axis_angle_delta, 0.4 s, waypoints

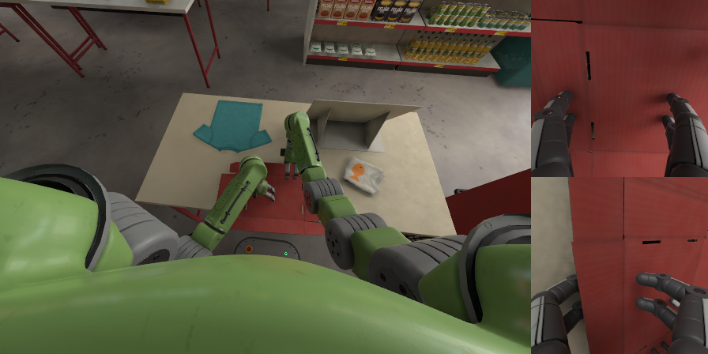R 471 -64 15, -41 -3 -91, -91 -6 41, 43, tips 18 -30 131, 18 29 131, -18 29 131, -18 -31 132. L 348 75 17, 1 -1 -100, 6 -100 1, 126, tips 18 74 147, 18 -75 147, -18 -75 147, -18 74 147. Base. Camera 92 8 770, 42 5 -91, 11 -99 0

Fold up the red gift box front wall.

right position: 0.1 0.0 0.1; rotation: 0.45 -0.89 0.11 0.2; gripper: 3.9; thumb: 0.0 0.4 -0.2; index: 0.0 0.0 0.0; middle: 0.0 0.0 0.0; ring: 0.0 0.5 -0.3
left position: -0.1 0.1 -0.8; rotation: 0.61 0.78 0.16 0.9; thumb: 0.1 -0.1 -0.1; index: 0.0 0.1 0.0; middle: 0.0 0.1 0.0; ring: 0.0 0.1 0.0
base: 0.0 0.0 0.0
